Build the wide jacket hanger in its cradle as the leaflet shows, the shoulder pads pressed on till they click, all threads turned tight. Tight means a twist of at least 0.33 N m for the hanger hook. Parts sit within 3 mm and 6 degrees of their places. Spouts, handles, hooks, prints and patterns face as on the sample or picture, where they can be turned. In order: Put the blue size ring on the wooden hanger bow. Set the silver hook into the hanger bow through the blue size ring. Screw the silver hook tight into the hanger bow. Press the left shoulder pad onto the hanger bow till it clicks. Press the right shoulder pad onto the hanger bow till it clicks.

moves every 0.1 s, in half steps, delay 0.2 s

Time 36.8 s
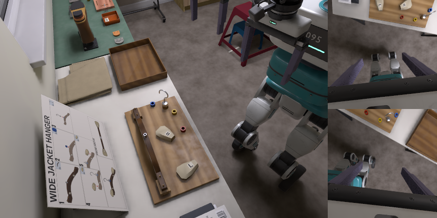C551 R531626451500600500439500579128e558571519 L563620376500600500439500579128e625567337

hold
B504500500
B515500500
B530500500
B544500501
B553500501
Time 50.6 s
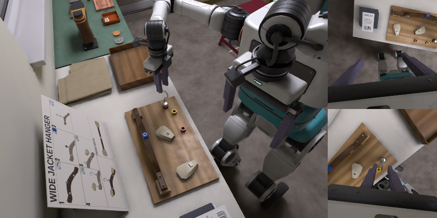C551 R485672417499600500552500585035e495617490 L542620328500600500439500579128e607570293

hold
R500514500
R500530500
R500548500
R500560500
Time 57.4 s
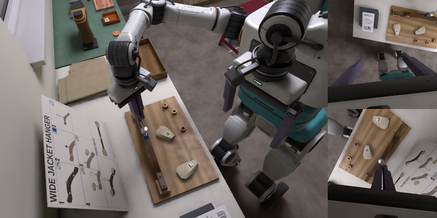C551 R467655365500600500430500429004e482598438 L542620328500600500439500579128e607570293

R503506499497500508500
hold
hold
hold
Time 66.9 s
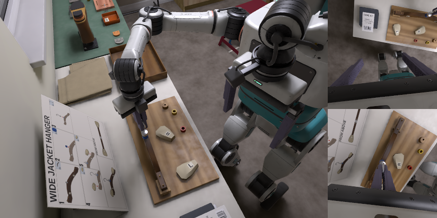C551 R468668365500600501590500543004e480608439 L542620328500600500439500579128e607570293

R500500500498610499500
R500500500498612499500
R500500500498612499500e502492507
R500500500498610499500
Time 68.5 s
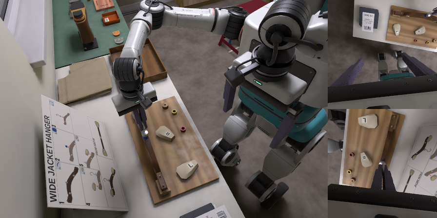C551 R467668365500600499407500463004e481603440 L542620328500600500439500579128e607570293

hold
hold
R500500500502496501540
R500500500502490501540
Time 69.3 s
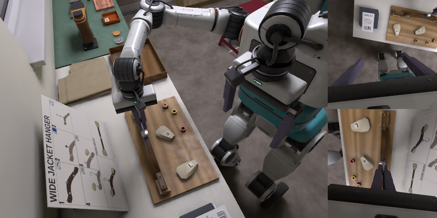C551 R467668365500600500405500468021e481602439 L542620328500600500439500579128e607570293

R500500500500414500500
R500500500500398500500
R499500502500392500500
R500500500500392500500e500502500
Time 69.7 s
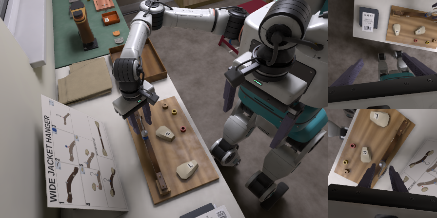C551 R467668365500600500434500425044e481604439 L542620328500600500439500579128e607570293

R500500500499390502500
R500500500499390502500
R500500500500390500500
R500502500500390500500
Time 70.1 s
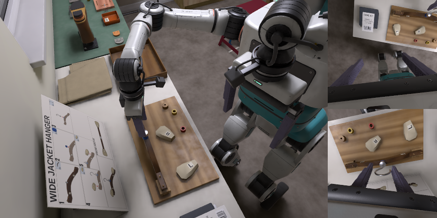C551 R468668365500600500512500401061e480605439 L542620328500600500439500579128e607570293

R500500500500390500500
R500500500500390500500
R498500499500392500500e500500500
R500500500500392500500
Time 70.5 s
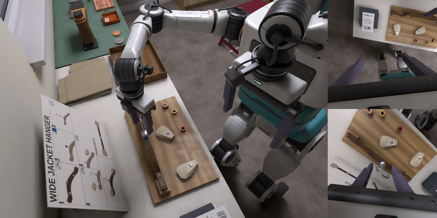C551 R468668365500600500581500442061e480607439 L542620328500600500439500579128e607570293

R500500500500390500500
R500502500500390500500
R500500500500390500500
R500498500500390500500
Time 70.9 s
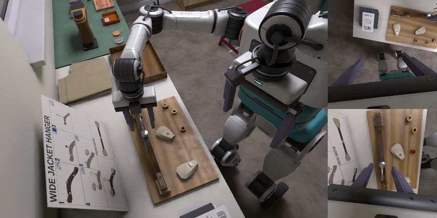C551 R467668365500600500598500521061e480608439 L542620328500600500439500579128e607570293

R500500500500390500500
R500500500500390500500
R500500500500392500500e501496498
R500500500500392500500
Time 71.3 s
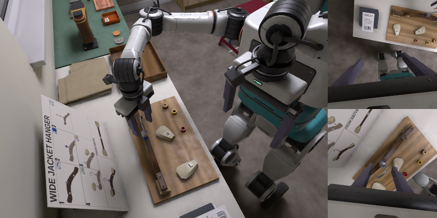C551 R467668365500600500550500587061e479610439 L542620328500600500439500579128e607570293

R500500500499390502500
R500500500499390502500
R500500500502390501500
R500500500502392501500
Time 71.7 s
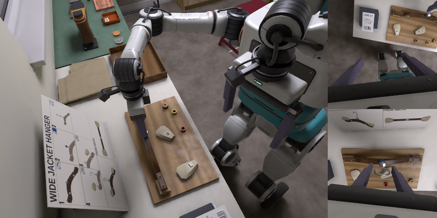C551 R467668365500600499470501595061e479610439 L542620328500600500439500579128e607570293

R500500500500404500500
R500500500500420500500
R500500500500454500500
hold
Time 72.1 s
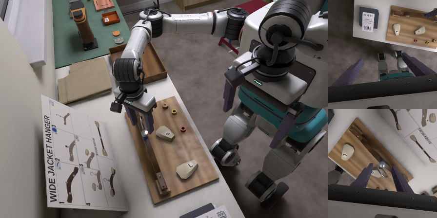C551 R467668365500600500412500548061e479611439 L542620328500600500439500579128e607570293

R500500500500498500500
hold
hold
R500500500500506500460
R500500500500510500460
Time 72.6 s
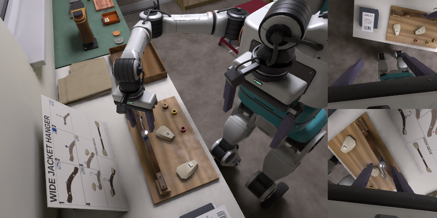C551 R467668365500600500407500536061e479612439 L542620328500600500439500579128e607570293

R500500500500518500460
R500500500500530500500
R500500500500550500460e501490503
R501500498500568500478
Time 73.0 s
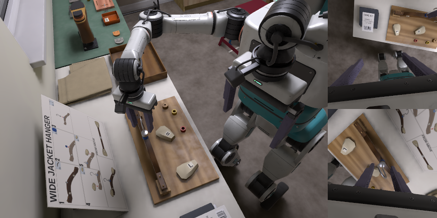C551 R467668365500600500410500543042e479612439 L542620328500600500439500579128e607570293

R498500499500586500500
R500500500500602500500
R500500500500610500500
R500500500500610500500
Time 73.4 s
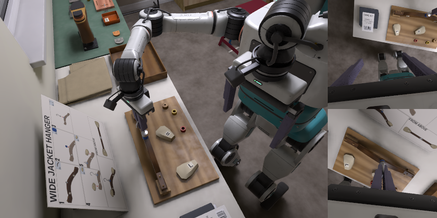C551 R467668365500600500441500581004e479610439 L542620328500600500439500579128e607570293

R500500500500610500500
R500500500500610500500e501492503
R500500500500610500500
R500500500498610499500
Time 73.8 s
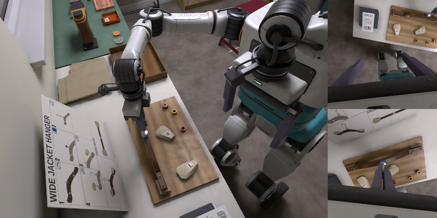C551 R467668365500600500520500598004e479610438 L542620328500600500439500579128e607570293

R500500500498610499500
R500500500498610499500
R500500500498610499500e501490503
R500500500498610499500
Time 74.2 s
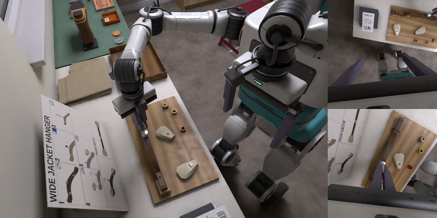C551 R467668365500600501586500551004e480609439 L542620328500600500439500579128e607570293

R500500500497610501500
R500500500497610501500
R498500499498610499500
R498500499500610500500
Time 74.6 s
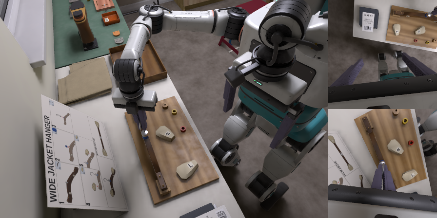C551 R468668365500600500596500471004e480607439 L542620328500600500439500579128e607570293

R500500500499610502500e502488501
R500500500499610502500
R500500500500610500500
R498500499500610500500
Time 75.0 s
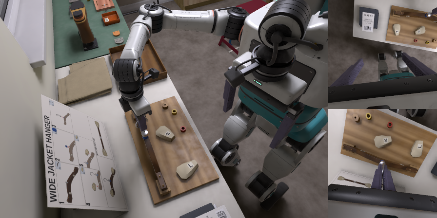C551 R467668365500600500542500409004e480606439 L542620328500600500439500579128e607570293

R500500500500610500500
R500500500500610500500
R500500500500610500500e503488499
R500500500500608500500
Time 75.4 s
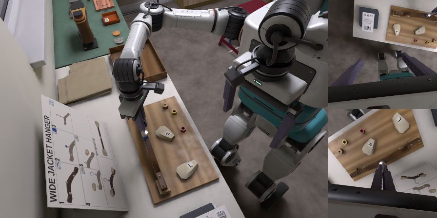C551 R467668365500600500461500408004e480605439 L542620328500600500439500579128e607570293

R500500500500596500500
R500500500500580500500
R501500498500548500500
hold
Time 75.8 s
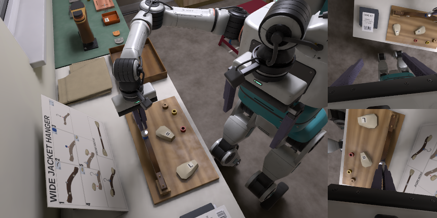C551 R467668365500600500407500463004e481603439 L542620328500600500439500579128e607570293

R500500500
hold
R500500500500500500540
R500500500500496500540
R500500500500490500540
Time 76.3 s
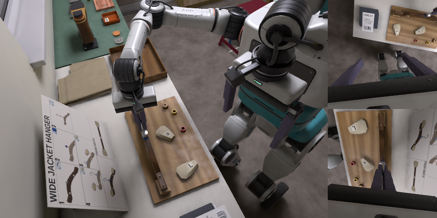C551 R467669365500600500401500483004e481603439 L542620328500600500439500579128e607570293

R500500500500480500540
R500500500500468500537
R500500500502452501500
R500502500502434501500
